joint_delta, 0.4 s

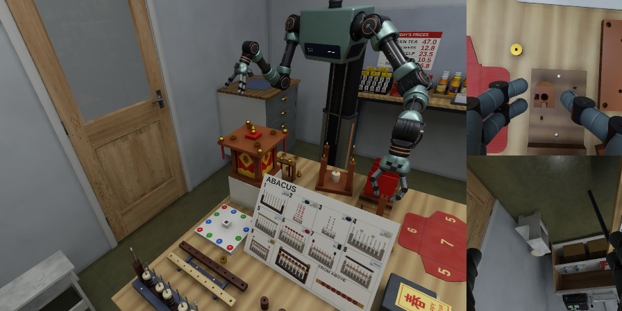R joints 16 0 126 0 -107 -90, 541 -238 378, 56 0 -83, 0 100 0, 126, tips 0 -75 146, 12 74 147, -12 74 147. L joints 10 49 64 50 -63 87, 501 630 166, 32 10 -94, 29 -96 0, 33, tips 0 26 146, 12 -25 147, -12 -25 147. Torso joints 935. Base. Camera 1302 938 795, -45 -73 -52, -82 56 -8

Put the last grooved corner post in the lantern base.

Ri500500500m500500500 L513466451473538478484t500490500i500509500m500508500 B500500500
